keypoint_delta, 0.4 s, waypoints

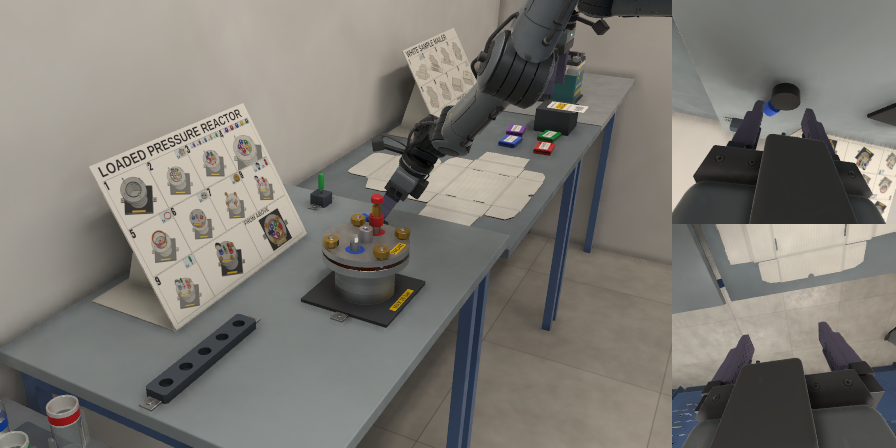R 481 411 1593, 0 100 0, 47 0 88, 94. L 102 644 1411, -47 87 15, -31 0 -95, 56. Base. Camera 1510, 0 43 90, 100 -1 0

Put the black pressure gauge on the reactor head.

R500500500 L500527500
